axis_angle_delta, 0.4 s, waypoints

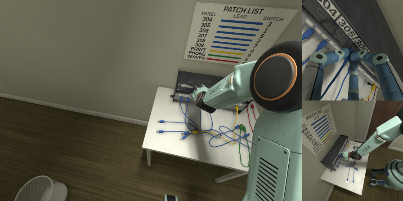R 615 57 179, 79 -6 -61, 18 -93 32, 8, tips 0 -16 146, 3 1 140, -12 10 146. Base. Camera 47 226 758, 61 13 -79, 21 -98 0

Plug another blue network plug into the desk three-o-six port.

position: -1.8 -0.2 -0.2; gripper: 1.7; thumb: 0.0 -0.2 0.0; index: 1.0 0.6 0.4; middle: -0.3 0.0 0.0
base: 0.0 0.0 0.0
